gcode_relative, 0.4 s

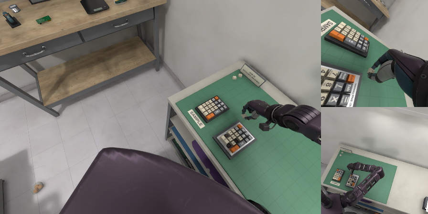R 477 -208 60, 0 -1 -100, 80 60 -1, 4, tips 12 27 104, 13 51 105, 6 37 56, -9 35 50, -18 34 46. Base. Camera 108 24 588, 42 20 -89, 42 -91 0

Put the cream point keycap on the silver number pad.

G91 G1 X-20.3 Y2.6 Z-0.2 A-0.1 B-0.1 C28.2 S0.0
M100 (thumb) 1.6 -0.2 -0.4
M100 (little) -0.4 0.0 -1.1
